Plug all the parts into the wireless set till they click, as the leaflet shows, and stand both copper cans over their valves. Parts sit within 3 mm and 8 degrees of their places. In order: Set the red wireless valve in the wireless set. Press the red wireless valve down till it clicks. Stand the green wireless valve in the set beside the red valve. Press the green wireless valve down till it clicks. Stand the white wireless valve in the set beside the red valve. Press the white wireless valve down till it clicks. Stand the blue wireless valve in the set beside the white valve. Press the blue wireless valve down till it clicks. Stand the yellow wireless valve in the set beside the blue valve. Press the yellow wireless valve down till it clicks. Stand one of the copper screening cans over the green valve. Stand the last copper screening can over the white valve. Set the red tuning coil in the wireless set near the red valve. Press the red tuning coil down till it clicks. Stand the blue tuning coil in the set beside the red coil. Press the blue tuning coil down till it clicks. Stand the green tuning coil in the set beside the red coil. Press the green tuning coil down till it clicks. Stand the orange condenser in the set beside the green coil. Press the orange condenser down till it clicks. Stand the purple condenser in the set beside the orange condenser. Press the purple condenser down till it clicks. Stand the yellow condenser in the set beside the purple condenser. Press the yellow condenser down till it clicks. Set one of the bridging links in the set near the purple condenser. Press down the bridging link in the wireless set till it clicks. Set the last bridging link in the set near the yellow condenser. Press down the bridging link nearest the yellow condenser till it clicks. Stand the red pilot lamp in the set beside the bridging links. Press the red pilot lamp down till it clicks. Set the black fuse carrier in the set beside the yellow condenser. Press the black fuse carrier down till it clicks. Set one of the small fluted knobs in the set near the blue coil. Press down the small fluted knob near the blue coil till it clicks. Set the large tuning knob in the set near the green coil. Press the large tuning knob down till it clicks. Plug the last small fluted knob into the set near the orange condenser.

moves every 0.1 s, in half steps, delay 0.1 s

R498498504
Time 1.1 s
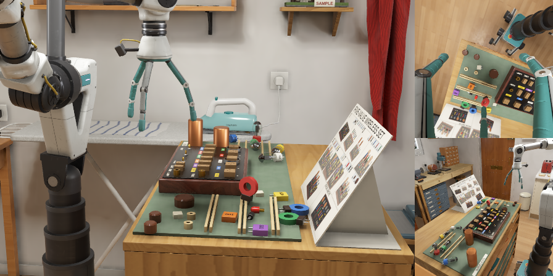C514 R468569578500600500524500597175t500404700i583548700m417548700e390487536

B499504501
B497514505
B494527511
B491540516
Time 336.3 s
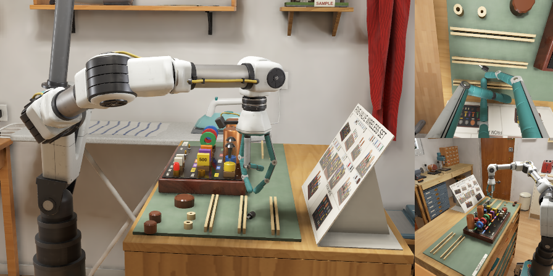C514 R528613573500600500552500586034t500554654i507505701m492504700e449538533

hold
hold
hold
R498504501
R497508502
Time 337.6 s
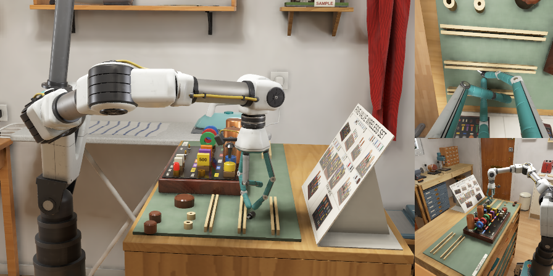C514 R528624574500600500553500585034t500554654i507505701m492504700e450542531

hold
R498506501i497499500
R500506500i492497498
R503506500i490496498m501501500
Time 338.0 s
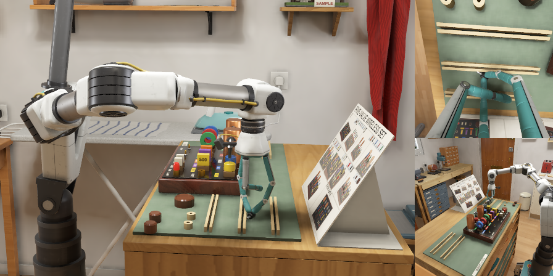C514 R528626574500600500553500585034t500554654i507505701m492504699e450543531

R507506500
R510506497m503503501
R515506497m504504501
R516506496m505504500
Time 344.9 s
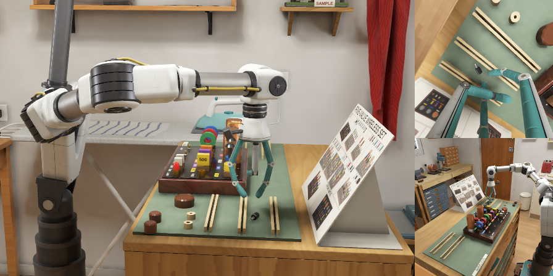C514 R529617576500600500494500600049t500554654i517510699m483510700e451541533

Rt500477523i522513501m479512500
Rt500477523i522513501m479512500
Rt500474520i517510499m484509499
Rt500472517
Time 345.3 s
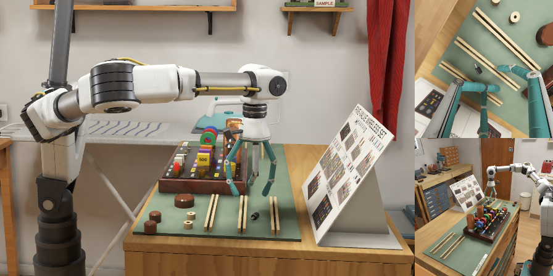C514 R529617576500600500494500600066t500531678i538522700m462522700e451541533

Rt500470516
Rt500469513
Rt500468510
Rt500471506
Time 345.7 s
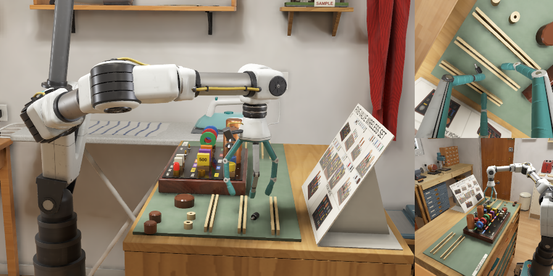C514 R529617576500600500494500600061t500492698i545526699m456526699e451541533

Rt500474503
Rt500476500
Rt500477499
Rt500478497
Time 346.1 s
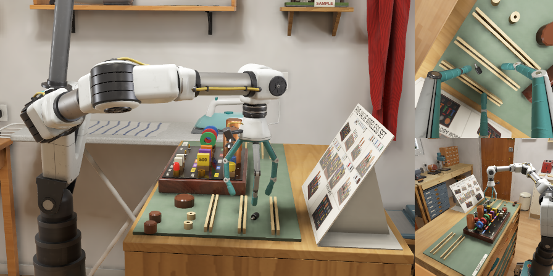C514 R529617576500600500494500600084t500457702i545526699m456526699e451541533

Rt500484497
Rt500523498i479487500m517490500
Ri476486499
Ri471483494
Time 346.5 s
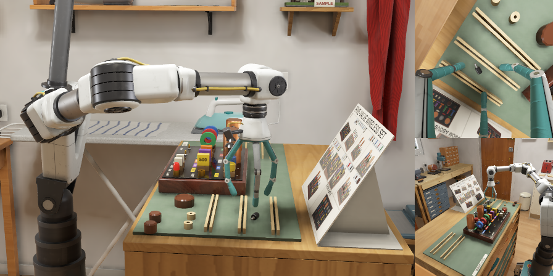C514 R529617576500600500494500600071t500455700i534520700m464521700e451541533

Rt500506500i472484491
Ri473485489
Ri474485486
Ri476486484
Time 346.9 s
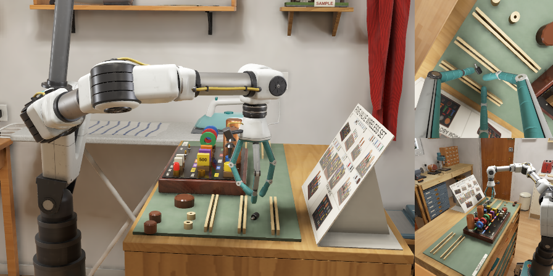C514 R529617576500600500494500600030t500469700i499499689m473516699e451541533

Ri477487482
Ri479488481
Ri483490481
Ri490494484
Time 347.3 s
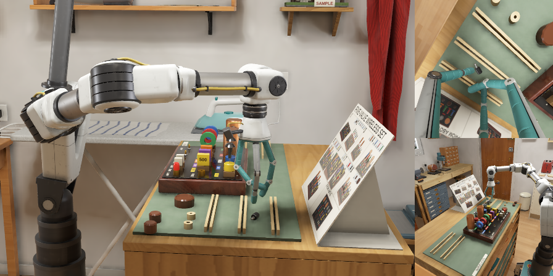C514 R529617576500600500494500600052t500469700i470483666m473516699e451541533

Ri495497487
Ri497498488
Ri498499489
Ri499499489
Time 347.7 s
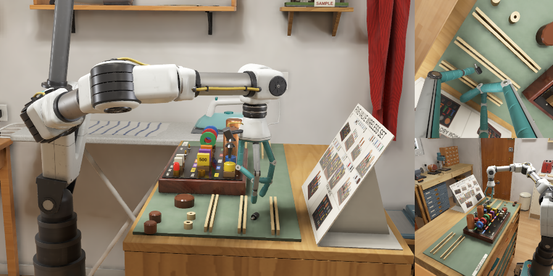C514 R529617576500600500494500600058t500469700i462478648m473516699e451541533

R496502498i499500489
R494508492i500500489
R489520485500498500500i500500489
R488532484500496500500i501500489
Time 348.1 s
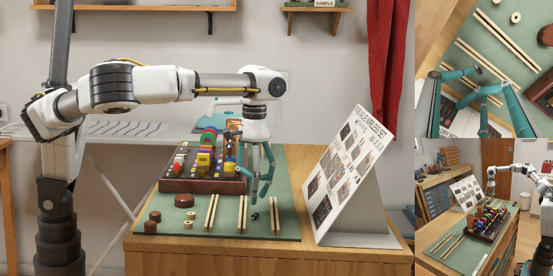C514 R529618575500600500494500600059t500469700i461478634m473516699e451542532

R491542487i501501490
R493546493
R496540498
R498532501
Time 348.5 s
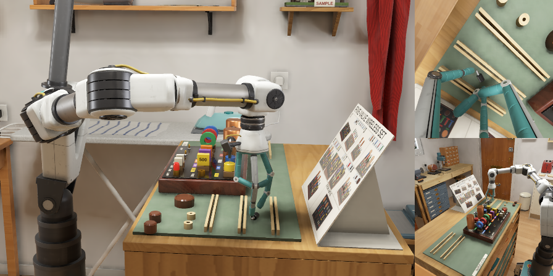C514 R527625573500600500492500600058t500469700i462478622m473516699e450545530

R498518501
hold
hold
hold
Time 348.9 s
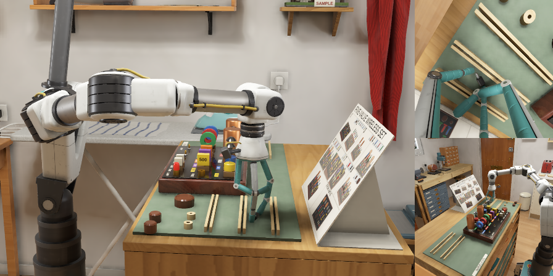C514 R527628573500600500492500600058t500469700i462478622m473516699e450546530

Rt500514500m510494500
Rt500517501m516491501
Rt500517501m516491501
Rt500518499m516489500
Rt500521498m517484498
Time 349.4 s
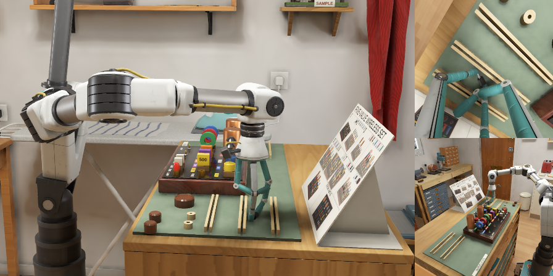C514 R527628573500600500492500600047t500478702i462478622m480515702e450546530

Rt500525494m517482496
Rt500530490m516481495
Rt500531487
Rt500532486
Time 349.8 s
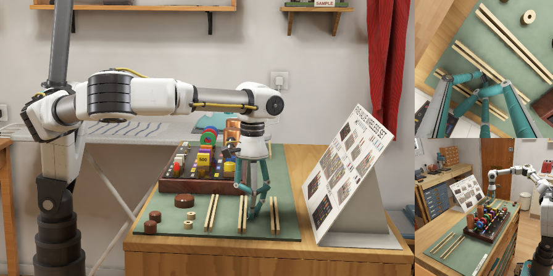C514 R528628572500600500492500600036t500489701i462479622m486514704e450546530

hold
hold
Rt500492503
R492500506t500487504
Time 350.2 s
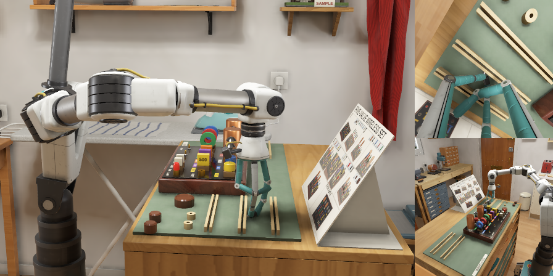C514 R528628572500600500492500600034t500499698i462479622m483520705e450546530

Rt500484505
Rt500484499m491512501
Rt500490495m481525502
Rt500491495m480531502
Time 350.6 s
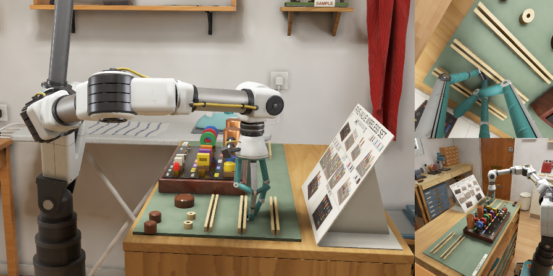C514 R528628573500600500492500600040t500479702i462479622m489510703e450546530

Rt500491497m481519500
Rt500496501m487505500
Rt500499502m495487500
Rt500502502m499485500
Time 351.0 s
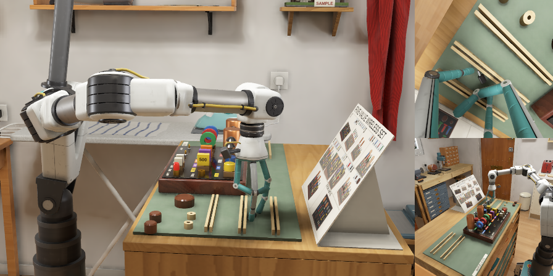C514 R527628573500600500492500600070t500468698i462479622m468536704e450547529

Rm500488500
Rm499494499
Rm497494499
Rm497493499
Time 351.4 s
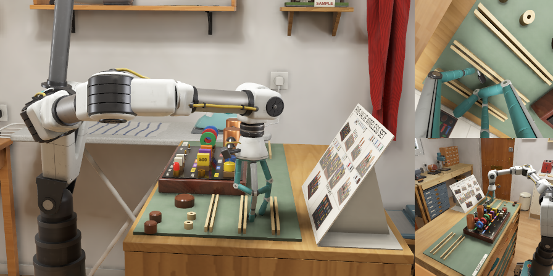C514 R527628573500600500492500600064t500469700i462479622m466523704e450547530

hold
Rm499497500
hold
R498494501
R498478501500506500500
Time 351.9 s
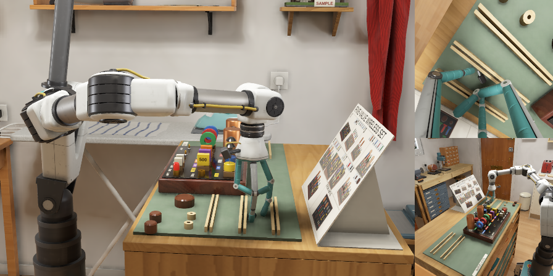C514 R527628573500600500492500600063t500469700i462479622m463516703e450547530

R498458501500516500500
R500436503499540498500e496472508
R500420503499564498500t500499500e493462510
R503420500500574500500
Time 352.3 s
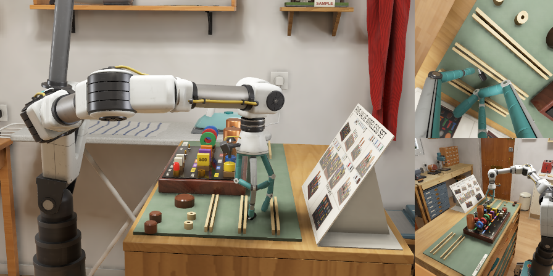C514 R528623573500600500500500600063t500469700i462479622m463515703e449544530

R504426499500574500500
R503450498500558500500
R503472498500544500500
R500502500500528500500
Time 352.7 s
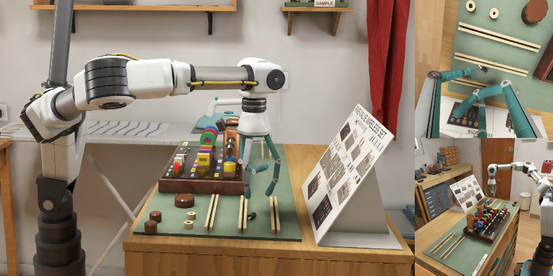C514 R528612572500600500539500592064t500469700i462479622m463515703e449539532

R500522500500518500500
R498526501
hold
hold
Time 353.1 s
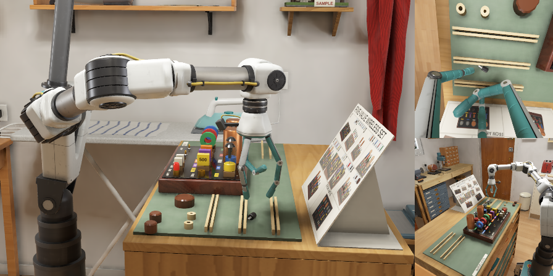C514 R529614572500600500551500586064t500469700i462479622m463515703e449539532

hold
hold
Rt500480500i505503517m489511496
Ri511506522m492511496
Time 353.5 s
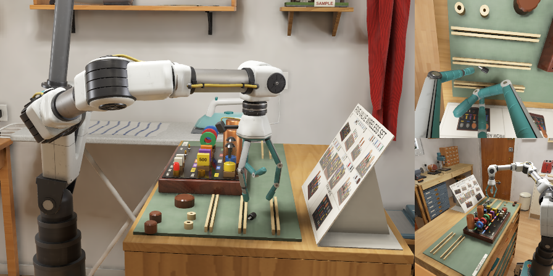C514 R529615572500600500551500586064t500468700i462479622m462515703e449540532

Ri512506522
Ri515508521m500502499
Ri516509520
Ri517510519
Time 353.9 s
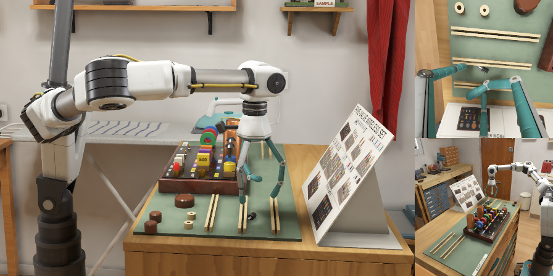C514 R529615572500600500551500586073t500449700i477487652m455526700e449540532

Ri519511517
Ri521512515
Ri522513514
Ri524514512
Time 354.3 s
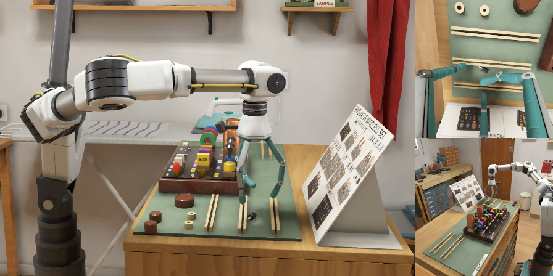C514 R529615572500600500551500586056t500449700i502501674m455525700e449540532

Ri523513510
Ri518511508
Ri513508507
Ri510506506
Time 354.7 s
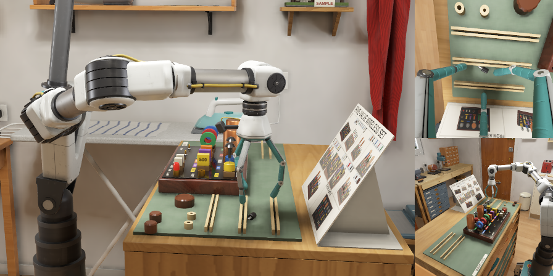C514 R529615572500600500551500586077t500449700i528516687m455525700e449540532

Rt500524500i489494506m522487500
Ri489494506m519489502
Rt500533493i489493505m519489501
Rt500532491i489493505m519490500
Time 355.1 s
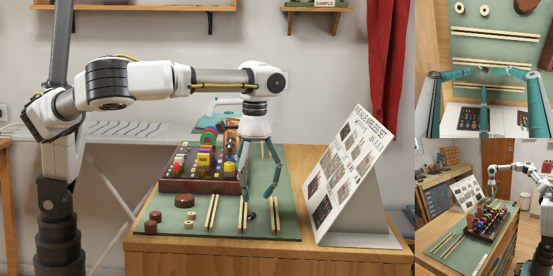C514 R529615572500600500551500586045t500471700i523514696m473515701e449540532

Rt500531489i488493504m518490499
Rt500530486i486492502
Rt500528483
Rt500526481m502499499
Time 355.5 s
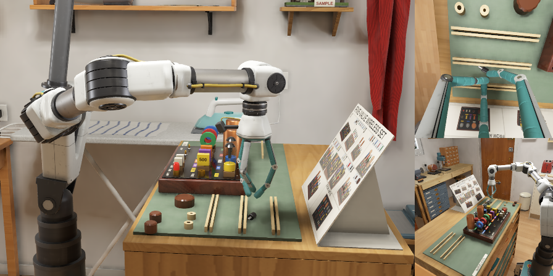C514 R529615572500600500551500586009t500512684i510506700m492505700e449540532

Rt500522484
Rt500518487
Rt500516489
Rt500515489
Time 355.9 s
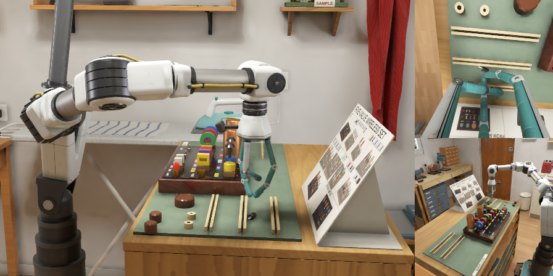C514 R529615572500600500551500586025t500541663i507504700m493504699e449540532

Rt500510493
hold
hold
R498502504
R498508504
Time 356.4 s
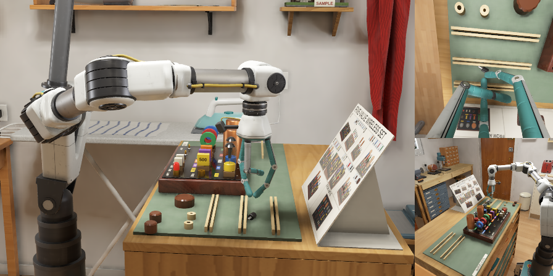C514 R529615572500600500551500586033t500553654i507504700m493504699e449540532

R498518504
R498526501
R498534501
R498538501
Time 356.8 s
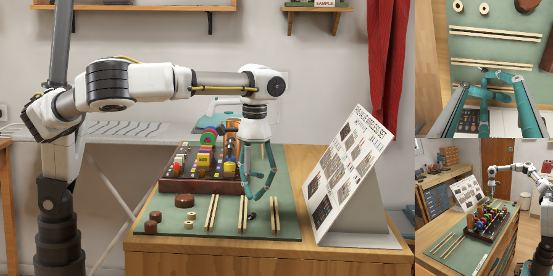C514 R529617572500600500551500586033t500553654i507504700m493504699e449541531

R498538504
R498534504
R497526502
R498520501
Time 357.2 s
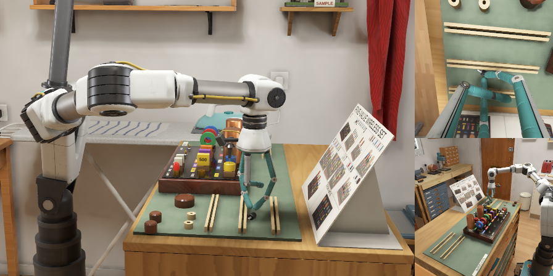C514 R529624572500600500551500586033t500553654i507504700m493504699e450543531

hold
hold
R500504503
R502504503i501502499m499501501
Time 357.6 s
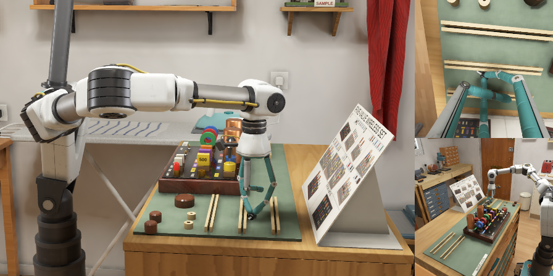C514 R529626572500600500551500586033t500553654i507504700m493504699e450544531

R505502506m499502502
R507502507i501504500
R510502510m500504503
R513498511i498502501m502502500e515496514
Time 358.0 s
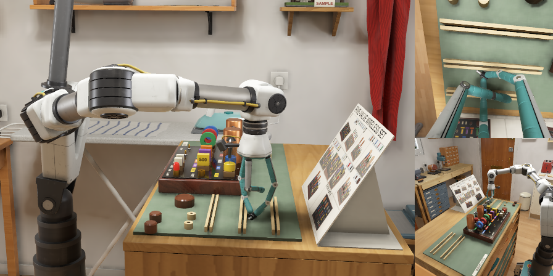C514 R530626573500600500551500586037t500553654i509505699m491505701e451544531

R514498509
R513498508
R509500506i498496500m501497498
R505500504i498493499m500498499
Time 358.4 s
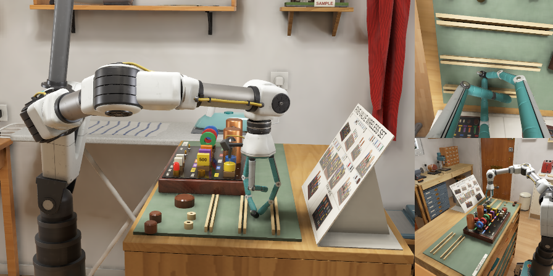C514 R532626574500600500551500586037t500553654i508507700m492507701e453543533

R502498503i498491499
Ri497492498
R500494503
R500488503i499501500
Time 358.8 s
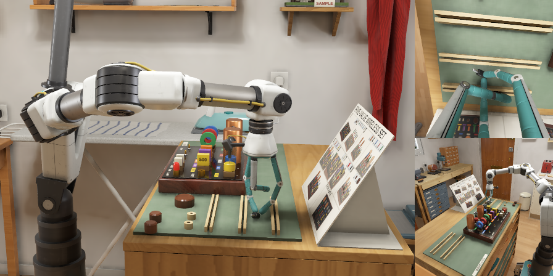C514 R533626574500600500551500586033t500553654i507499699m492504700e454543534

R498476504i501509501
R497466502i502508502
R497462502i502504501
R497462502
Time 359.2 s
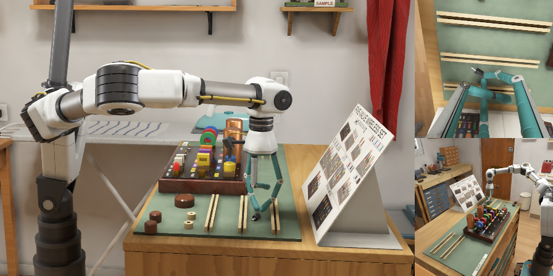C514 R533624574500600500551500586033t500553654i506505699m492504700e453542534

R500466503
R500472503
hold
hold
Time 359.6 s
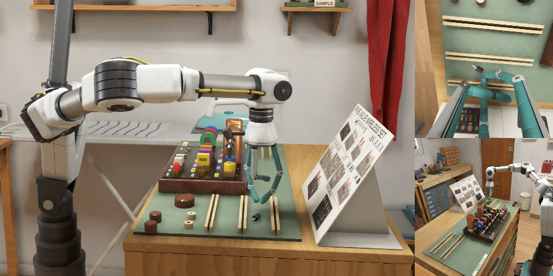C514 R533619574500600500551500586034t500553654i507505700m492504700e453541534

hold
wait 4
R497498500
hold
hold
